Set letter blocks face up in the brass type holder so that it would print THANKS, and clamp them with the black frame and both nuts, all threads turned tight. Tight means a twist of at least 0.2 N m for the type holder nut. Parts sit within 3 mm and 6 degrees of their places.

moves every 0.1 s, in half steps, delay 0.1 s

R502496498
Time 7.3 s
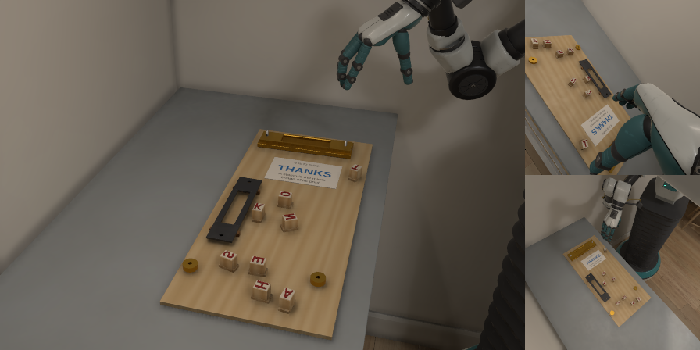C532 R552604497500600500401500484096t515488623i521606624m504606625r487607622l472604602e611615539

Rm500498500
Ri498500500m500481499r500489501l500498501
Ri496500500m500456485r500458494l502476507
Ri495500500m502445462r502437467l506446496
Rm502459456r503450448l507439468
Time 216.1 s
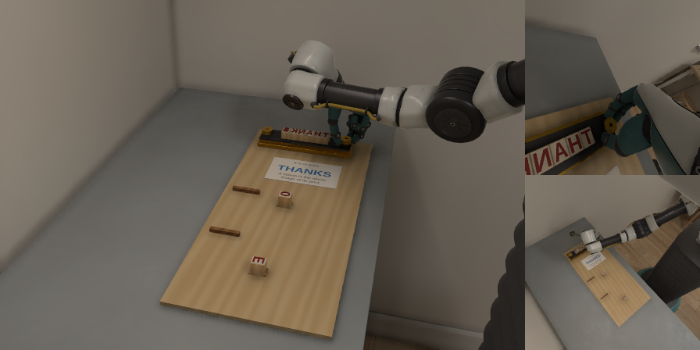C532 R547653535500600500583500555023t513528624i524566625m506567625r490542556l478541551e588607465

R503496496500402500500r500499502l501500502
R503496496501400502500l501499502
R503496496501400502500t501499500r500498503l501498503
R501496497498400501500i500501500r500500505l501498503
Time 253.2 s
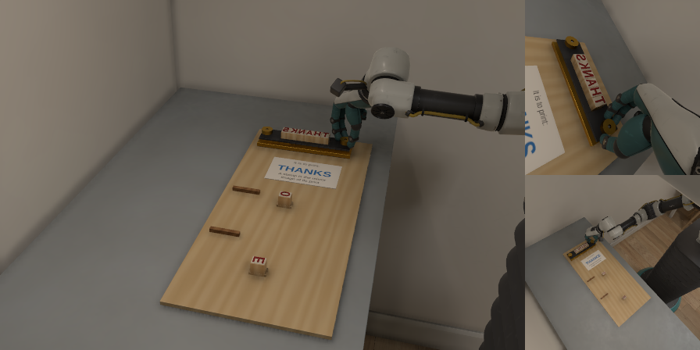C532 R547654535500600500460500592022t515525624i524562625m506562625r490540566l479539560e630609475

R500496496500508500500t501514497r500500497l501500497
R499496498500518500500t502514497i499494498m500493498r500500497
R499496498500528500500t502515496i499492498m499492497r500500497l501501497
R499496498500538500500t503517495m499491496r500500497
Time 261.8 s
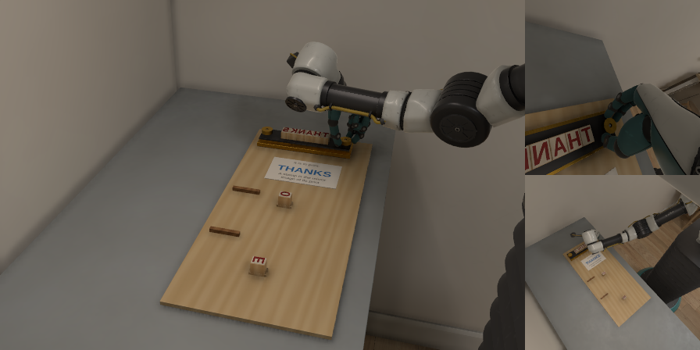C532 R547654534500600500580500560024t513527624i524565625m506568626r490541557l478542551e588606465

R502496499501392502500t501499500i500502500m500501500r500500502l501498502
R503496498500382500500l501497503
R502496499500380500500t501499500r500501504l500498506
R501496497500380500500i500501500r500500504
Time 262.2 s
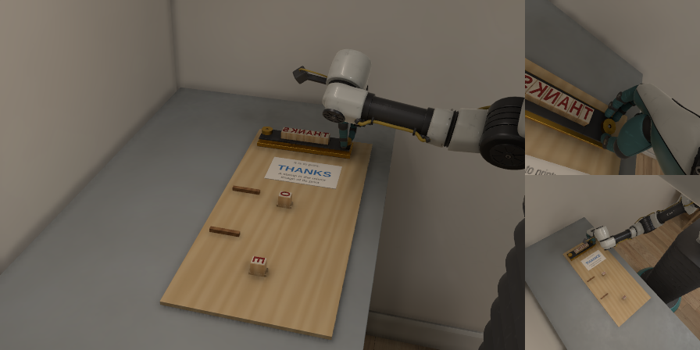C532 R548654535501600500515500599027t514526624i524567625m506568626r490541560l479539555e612614467

R500496496499386503500t501499500
R500498496499420503500r500500502
R499500498499464503500r500500502l501500502
Rr500500502
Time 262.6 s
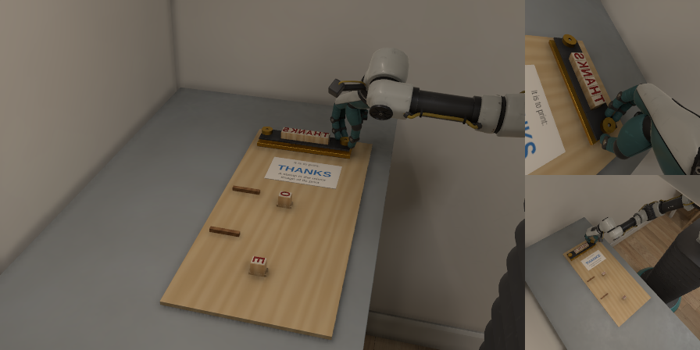C532 R548654534501600500460500592027t515525624i524568625m506568625r490541563l478539558e630609475

R497500499
Rr500499501
Rr500499501
hold
Rt500509500i500491500m500495500r500500501
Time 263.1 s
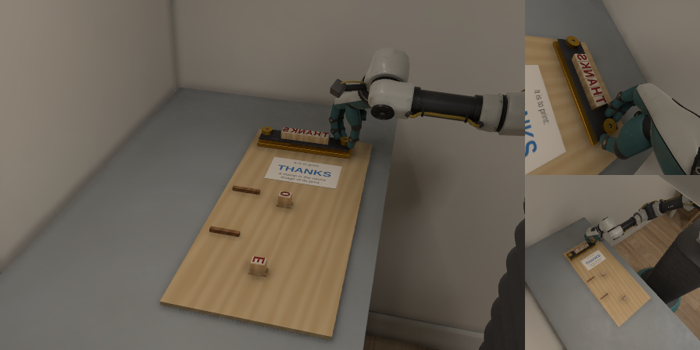C532 R547654535500600500460500592028t515525624i524568625m506568625r490540565l479539559e630609475

R501496497
R501494497t500504500i500496500m500495500
Rt501500500i499499500m500499500
Rt501509497i498495498m500496498r500500499l500500499
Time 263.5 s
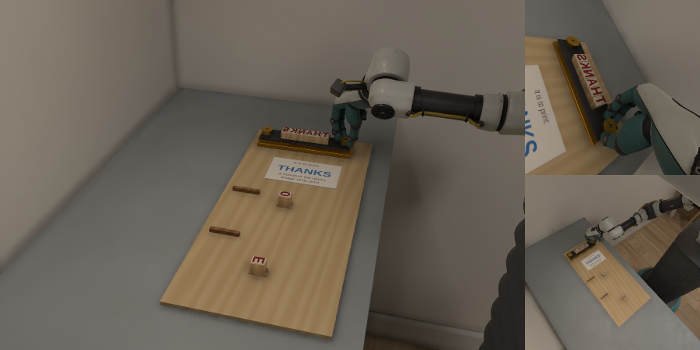C532 R547654535500600500460500592020t515528625i524563626m506564626r490540566l479539559e630609475

Rt502519494i498490497m500492496r500500497l500500498
R501496497500504500500t502526490i498486495m500488494l501500497
R502496499500510500500m500489495r500500497
R500494500500520500500m499489496r500500497l501500497
R500494500502532499500t502518494i498490497m499492497r500500497
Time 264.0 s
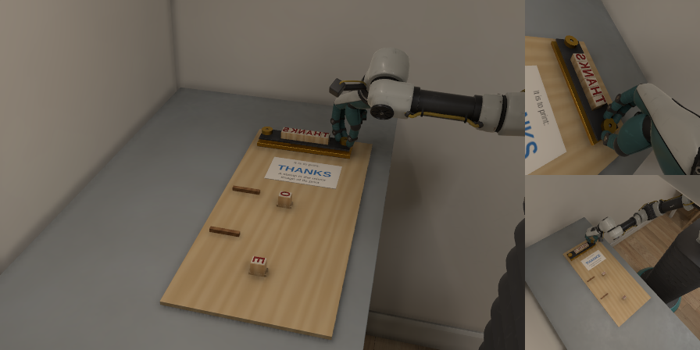C532 R548654534500600499464500593016t514531624i525561625m507563625r490540562l479539556e628610474

R500494500502540499500r500500497l500500498
R502496499500542500500t505521493i497490496m500491496r500500497l500500498
R502496499500542500500t506523492i497489496m500490496l500500498
R502496499500542500500t508524492i497488496m500489496r500501498l500501498
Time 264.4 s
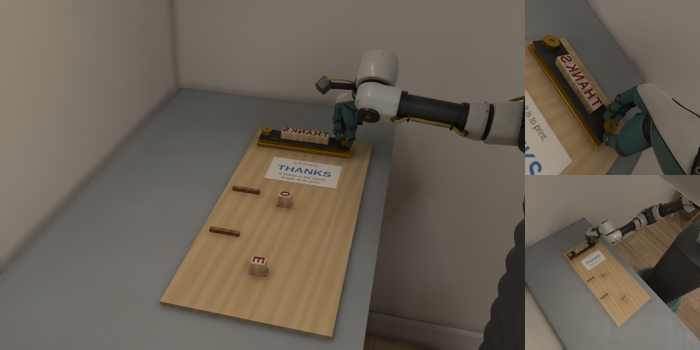C532 R547654534499600500490500600016t511531624i525561625m506563625r491540559l479539553e620613470

R502494499502542499500
R502494499501542497500t511525492r499501499
R502496499499544498500
R502496499500544500500t513525491m498489495r499501499l500501499
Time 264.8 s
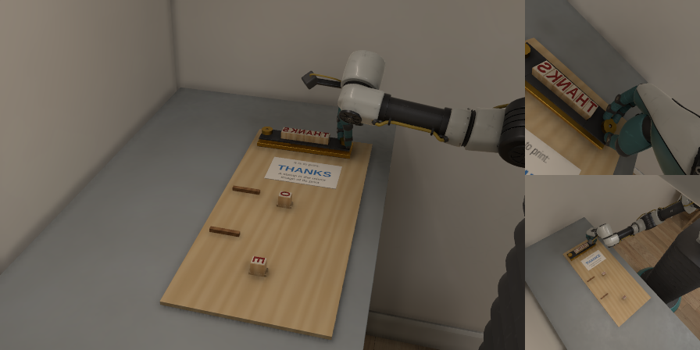C532 R547654535500600500518500598016t509531624i525560625m507563625r490541557l479540552e610614467

R501496497500544500500
R503496498500542500500t515525491r500501499l500501499
R501496497500534500500
R501494497500520500500
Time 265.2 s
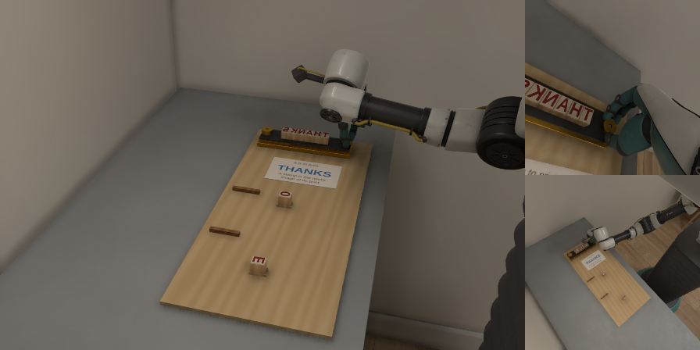C532 R548654535500600500546500589015t508531624i525560625m505562624r490542556l478541551e602613465

Rt517525490i496487495m500491496r500501499
hold
hold
Rt510514496i498492497m500495498
Rt501501500i500499500m500499500
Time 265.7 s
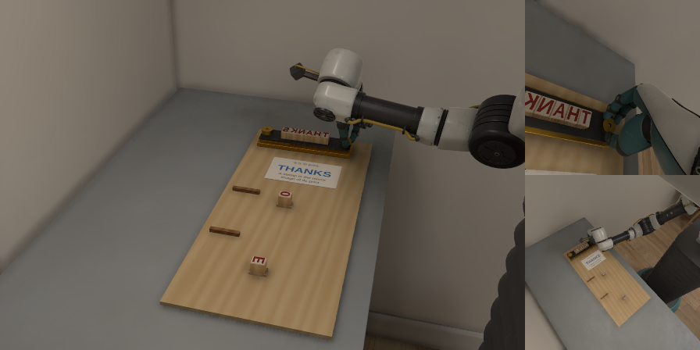C532 R548654534500600500550500586014t509532623i525561625m505561624r490543556l478541551e601613465

Rt500498500i500502500m500502500
R499494498500502500500t500496500i500504500m500504500
R499496498t503494500i500508500m500507500r500499502l500499501
Rt506495501i499507500m501508501r500498506l500499504
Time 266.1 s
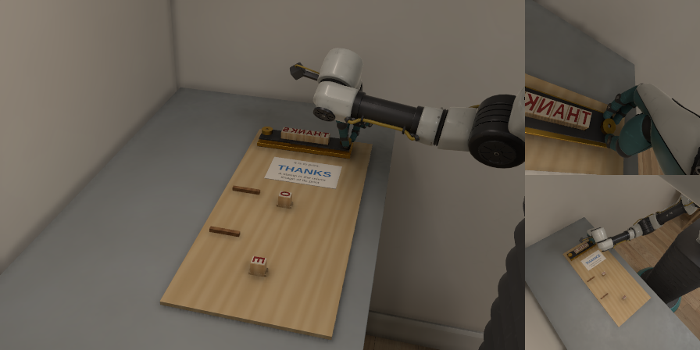C532 R547653535500600500551500586022t508528623i525564625m505565625r490543556l478541551e600612465

Rt506497501i499504500m501503501r500499504l501497504
Rt504500501r500499503l501499505
Rt502501500i500499500r500499505
Rl500500503
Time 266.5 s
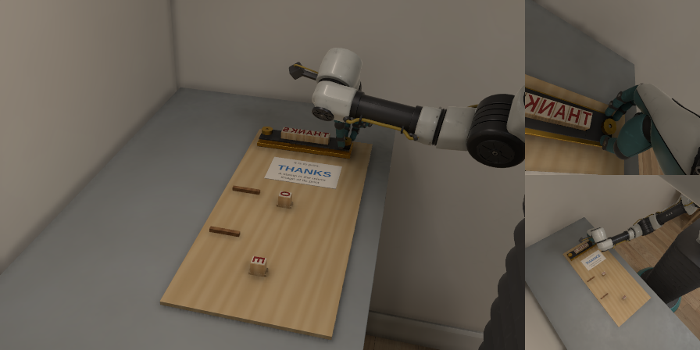C532 R547654535500600500551500586030t514524625i524569626m506569626r490541561l479539556e600612465

Rr500500504
Rl500500502
hold
hold
Rt501510500i499494500m501494500
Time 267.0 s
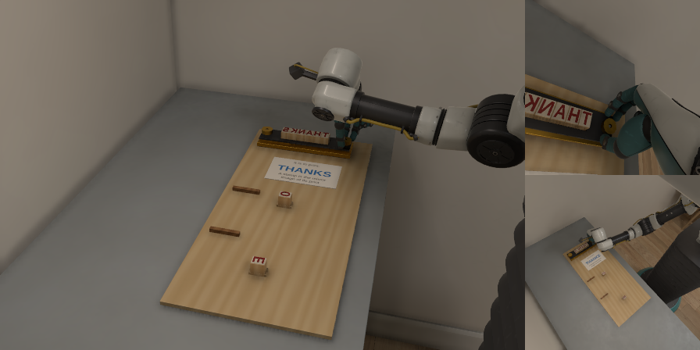C532 R547654535500600500551500586029t514525624i524569626m506569626r490540566l478539559e600612465

hold
Rt500505500i500494500m500494500
Rt500501499i500499499m500498499
Rt501511496i499495498m499494497r500500499l501500499
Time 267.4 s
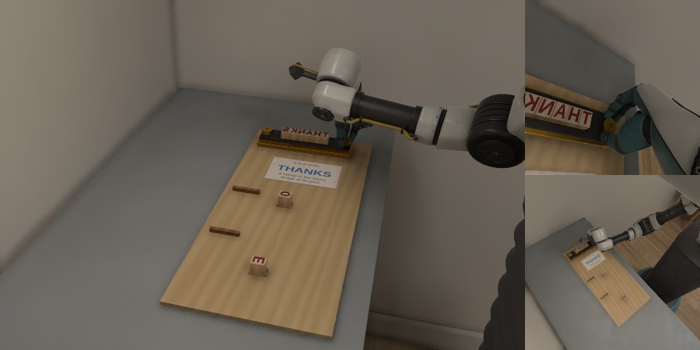C532 R547654535500600500551500586020t515529625i524563626m506565626r490540566l478539559e600612465

Rt502521493i498491497m499490495r500500497l501500497
R503494496502508499500t503527490i498488496m499487494
R503494496502516499500m500488495r500500497l501500497
R503494498500526500500r500500497l500500498
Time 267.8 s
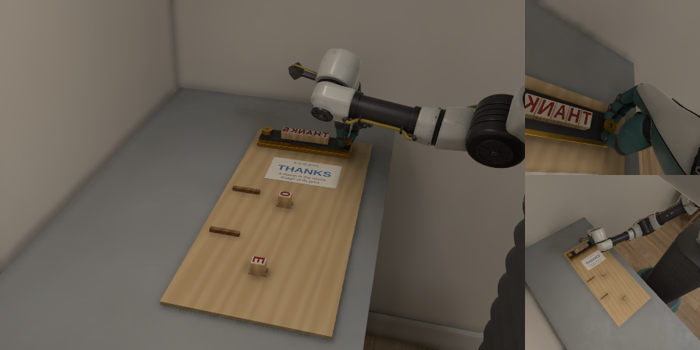C532 R547654534500600500555500583016t515531624i524562625m506564625r490540563l479539556e598612465

R503494498500532500500l500500498
R503494498500536500500r500500497l500500498
R503494498500536500500
R503494498500536500500t507525491m499487495r500501497l500501498
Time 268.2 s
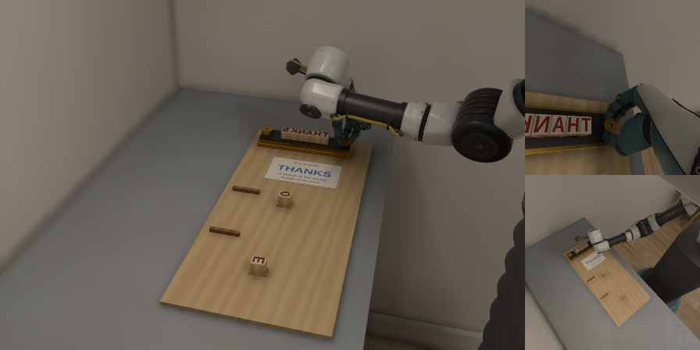C532 R547654535500600500570500571016t512532624i524561625m507564625r490540560l479539554e593610465

R504494495500536500500
R504494495500536500500
R506494494500536500500t511525491i498491497r499501499l500501499
R504494495500536500500
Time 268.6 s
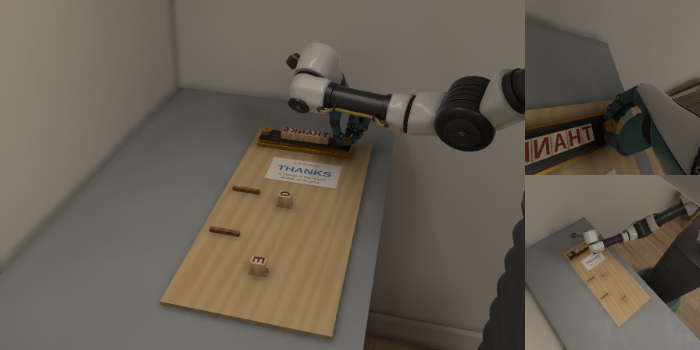C532 R547654535500600500587500550015t508532623i524561625m506564625r490541557l478541552e585604466

R504494495499536498500t514525491i498490497r500501499l500501499
R503494496500524500500
hold
R503494498500502500500t515525490i497489496m499487494r499501499
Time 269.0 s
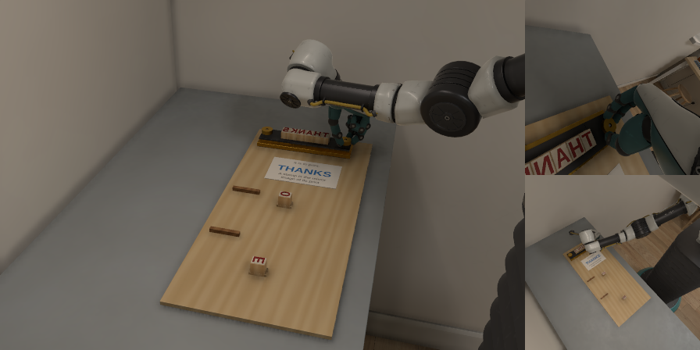C532 R547654534500600500594500535015t509532623i525561625m506563625r490542556l478542551e580599467

hold
Rt517525490
hold
Rt509513496i498494498m500494497
Rt499500500i500499500m500499500
Rt500498500i500502500m500502500
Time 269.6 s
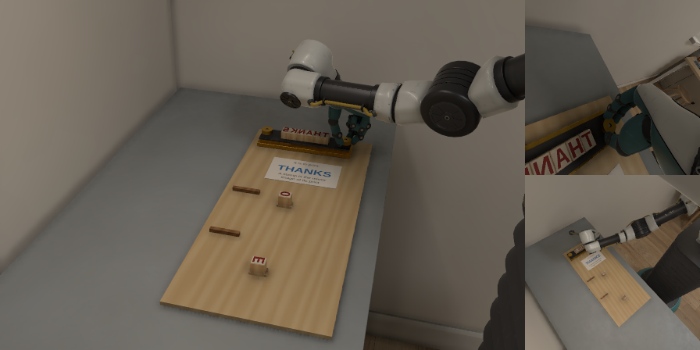C532 R547654535500600500593500536017t508531623i524561625m507564625r489543556l478542551e579599467

Rt501496500i500504500m500504500
Rt504494500i500507500m500506500r500499502l500499501
Rt506495500m500504500r501497503l500500503
Rt505497501i499503500r500498506l500499503
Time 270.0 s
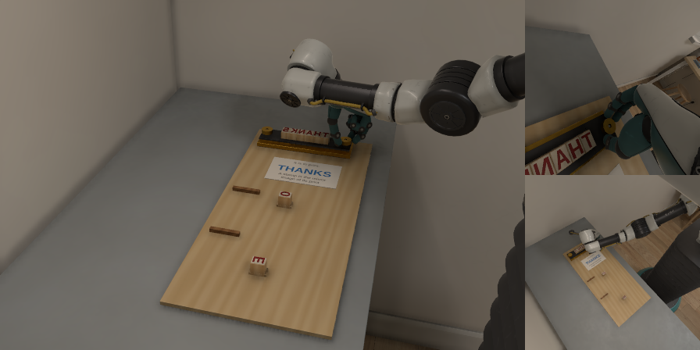C532 R547654535500600500594500535028t511525624i525568625m507569625r490541558l478541552e579598467

Rr500499504l501498506
Rt502501500r500500503
Rt501501500r500500502
Rr500500502l500500502
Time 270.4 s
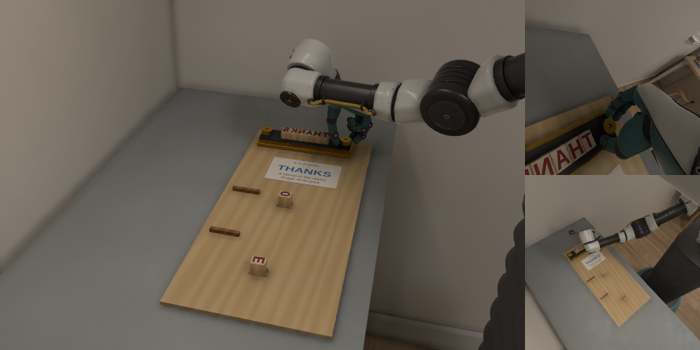C532 R547654535500600500594500535029t514525624i524568625m506569625r490540563l478539558e579598467

Rr500500502
Rr500500502
Rr500500502l501500501
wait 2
R501486497t501494500i500506500m500505500
R502478499501498502500
R504466503499488510500
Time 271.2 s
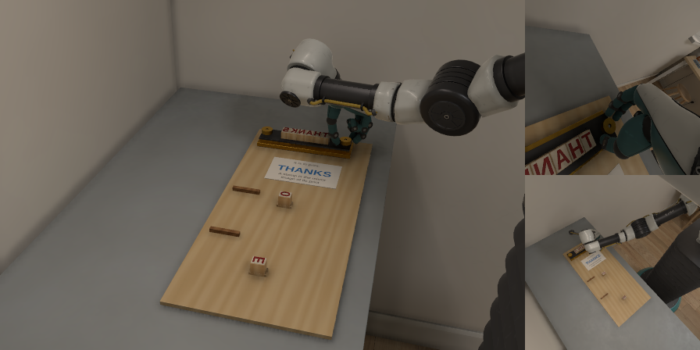C532 R547653535500600500594500535031t515524624i524570625m507570625r490540566l479539560e579598467

R505462504499476519500
R507460508495460528500
R507464512492446534500
R505468518488436536500
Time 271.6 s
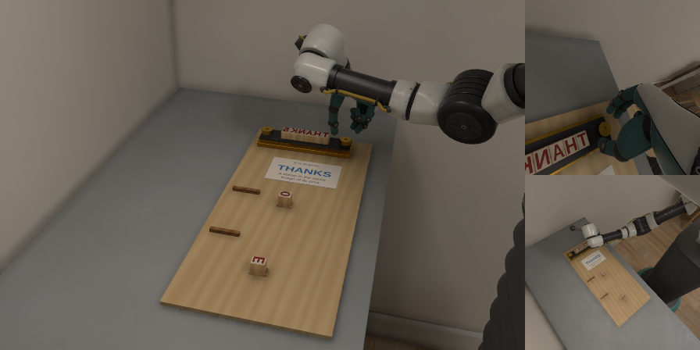C532 R547646536486599496584514553040t515519624i524574625m507574625r490540566l479539560e596605472

R504470519487432535500
R499472519488428532500
R497474520488426527500
R496474521490426524500
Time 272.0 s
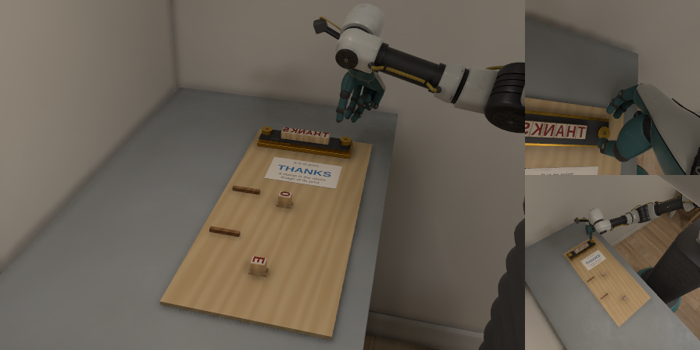C532 R547641539471594480551532580040t515519624i524574625m507574625r490540566l479539560e613603481

R494474522493426520500
R494476522499426519500
R494478522504426519500
R496478521509426520500
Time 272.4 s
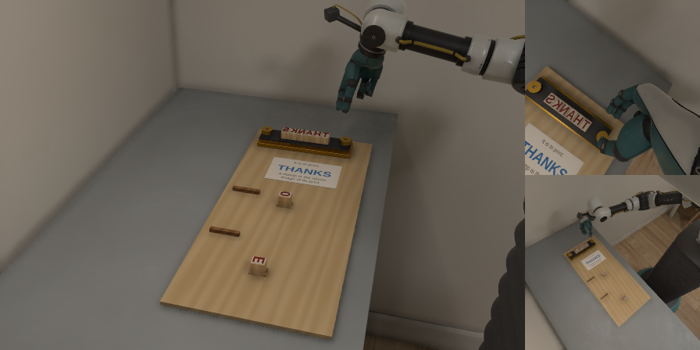C532 R546637543475588460495540591040t515519624i524574625m507574625r490540566l479539560e626590491

R496480518513428523500
R496480518516428528500
R498480517516430532500
R500482516515434535500
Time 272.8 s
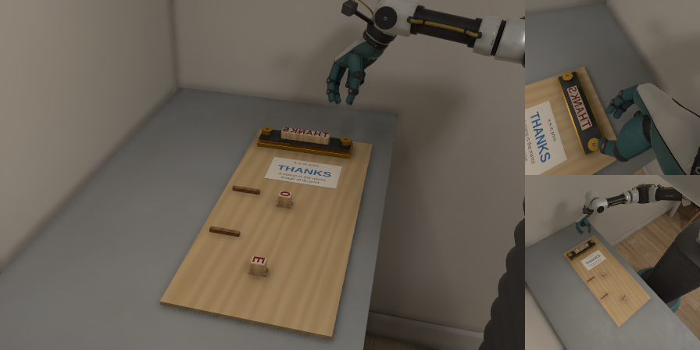C532 R545633547483588457444527578040t515519624i524574625m507574625r490540566l479539560e629583495

R500484516514438538500
R500488512512450534500
R499490507508464527500
R501494502504478516500
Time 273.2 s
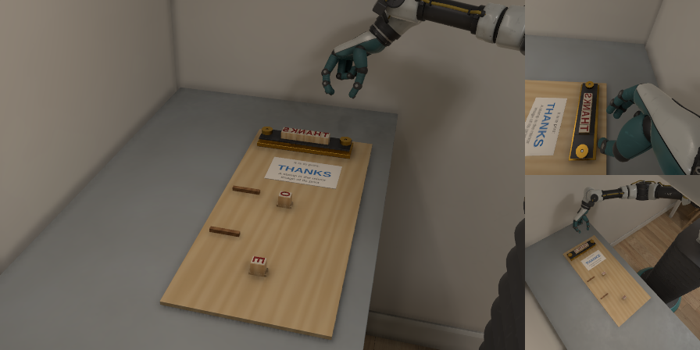C532 R545631550479588457415505552040t515519624i524574625m507574625r490540566l479539560e626581496

hold
hold
hold
hold
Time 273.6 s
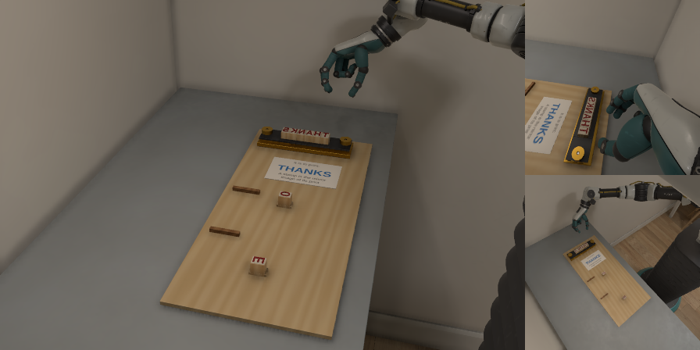C532 R545631550478587456411500546040t515519624i524574625m507574625r490540566l479539560e624581496

hold
hold
hold
hold
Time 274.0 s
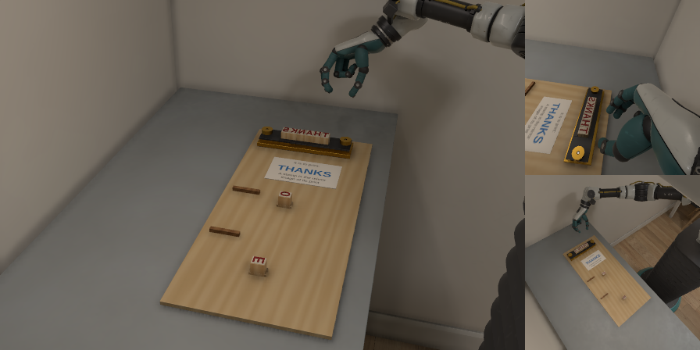C532 R545631550478587456411500546040t515519624i524574625m507574625r490540566l479539560e624581496

hold
hold
hold
hold
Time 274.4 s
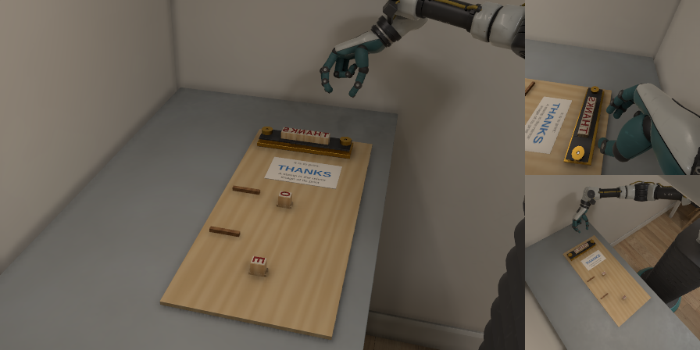C532 R545631550478587456411500546040t515519624i524574625m507574625r490540566l479539560e624581496

done
